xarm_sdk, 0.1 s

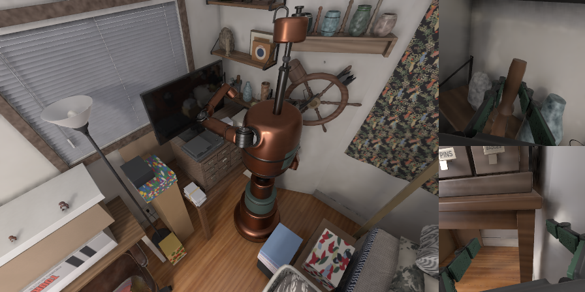R 162 -356 707, 98 14 -15, 17 -97 19, 138. L 584 -332 1448, 49 -86 -10, -87 -50 0, 32. Camera -500 924 2256, 54 -47 -70, -70 -71 -6
right.set_servo_cartesian([162.4, -355.8, 706.8, 129.3, -76.0, 59.7])
right.set_gripper_position(850)
left.set_servo_cartesian([584.3, -332.5, 1448.0, -178.6, -84.2, -61.6])
left.set_gripper_position(200)

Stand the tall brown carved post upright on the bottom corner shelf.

right.set_servo_cartesian([162.4, -355.7, 706.8, 129.2, -76.0, 59.8])
left.set_servo_cartesian([584.7, -332.1, 1446.7, -178.5, -84.1, -61.3])
left.set_gripper_position(334)
